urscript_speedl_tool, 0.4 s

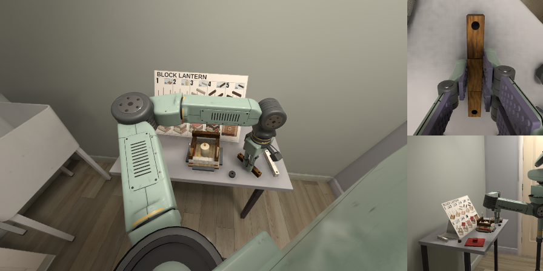R 187 484 324, 1 100 0, -83 1 -55, 15. Base. Head -30 45. Camera 1330, 0 71 71, 100 0 0

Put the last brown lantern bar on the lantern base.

speedl(in_tool([0.000, 0.000, -0.027, 0.00, 0.00, 0.00]), a=5)
rq_move(235)
set_base([0.000, 0.000, 0.000])
set_head([0.00, 0.00])
